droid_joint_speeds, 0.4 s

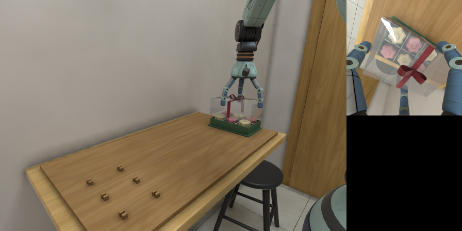R joints 37 26 99 9 50 -46, 382 -292 900, -3 4 -100, 100 6 -2, 132, tips 0 -74 147, 64 37 147, -64 37 147. Torso joints 225. Base. Camera -7 412 1086, 71 -64 -30, -67 -74 0

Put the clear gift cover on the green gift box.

[0.01, 0.08, -0.04, 0.02, 0.01, -0.02, 0.17, 0.000, 0.000, 0.000, 0.000, 0.000, 0.000, 0.000, 0.000, 0.000, 0.000, 0.000, 0.000, 0.000]
